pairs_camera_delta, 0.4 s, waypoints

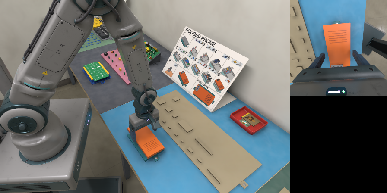R -3 152 808, 0 74 68, -85 36 -39, 92. Base. Camera 1523, 0 -74 -68

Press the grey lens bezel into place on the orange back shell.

position x=-21 y=-38 z=+37 rotation rx=-0.1 ry=-0.1 rz=+0.1 grip=-40 | base forward=+0 left=+0 turn_left=+0.0
